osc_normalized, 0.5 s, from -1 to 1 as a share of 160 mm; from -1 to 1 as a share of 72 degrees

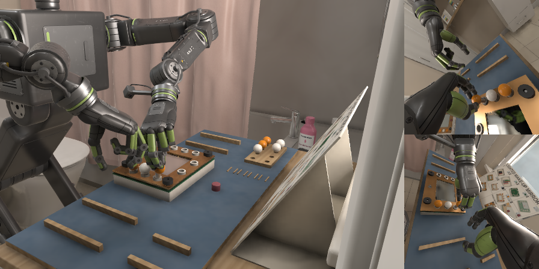R 453 -212 138, -1 0 -100, 58 82 -1, 37, tips 15 21 124, 24 73 125, 6 73 125, -10 40 66, -21 39 59. L 463 -89 94, 26 -7 -96, -24 96 -13, 14, tips 15 -31 124, 24 -61 125, 6 -60 125, -10 -43 56, -22 -42 51. Base. Camera 894 -661 423, -46 82 -34, 87 50 3

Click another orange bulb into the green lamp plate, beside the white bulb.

[0.000, 0.000, 0.000, 0.000, 0.000, 0.000, 0.23, 0.000, 0.000, 0.000, 0.000, 0.000, 0.000, 0.000, 0.000, 0.000, 0.000, 0.000, 0.000, 0.000, 0.000, 0.000, -0.051, -0.016, -0.042, 0.053, -0.182, 0.000, 1.00, 0.001, -0.040, -0.013, -0.003, 0.014, -0.008, 0.000, 0.019, -0.007, 0.000, 0.000, 0.000, 0.000, 0.000, 0.000, 0.000, 0.000, 0.000]
